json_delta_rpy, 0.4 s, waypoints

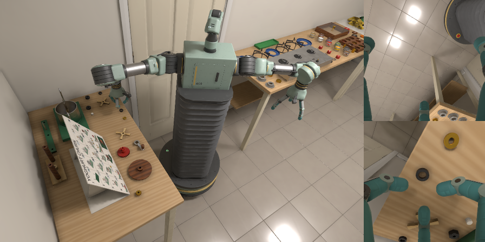R 22 -527 60, 0 0 -100, 53 -85 0, 42, tips 0 -33 137, 23 13 132, -23 13 132. L 241 441 286, 1 0 -100, 0 -100 0, 142, tips 0 82 147, 71 -41 147, -71 -41 147. Base. Camera 1122 -224 1113, -68 7 -73, 3 100 7

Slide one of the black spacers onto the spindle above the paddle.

{"right": {"position": {"x": -1.8, "y": 6.1, "z": -6.0}, "rotation": {"roll": 0.1, "pitch": 0.0, "yaw": 0.0}, "grip": 0.27, "thumb": {"thumb_x": 0.0, "thumb_y": 6.1, "thumb_z": -5.0}, "index": {"index_x": 1.2, "index_y": 0.8, "index_z": 0.7}, "middle": {"middle_x": 0.3, "middle_y": -0.1, "middle_z": -0.2}}, "left": {"position": {"x": 0.1, "y": -0.4, "z": 0.0}, "rotation": {"roll": 0.1, "pitch": 0.4, "yaw": 0.0}}, "base": {"forward": 0.0, "left": -0.6, "turn_left": 0.0}}
